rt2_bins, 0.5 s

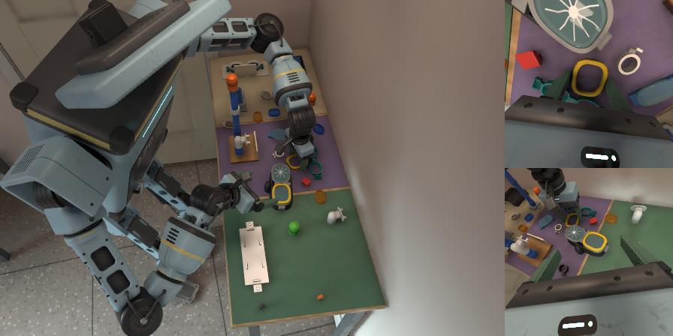R 396 26 144, 46 68 -57, 83 -56 0, 110. L 462 244 15, 0 0 -100, -66 75 0, 66. Base. Camera 577 -541 1122, -19 53 -83, 96 29 -3

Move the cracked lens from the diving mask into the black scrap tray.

0 128 128 128 129 126 128 0 127 128 128 128 128 128 102 128 128 128
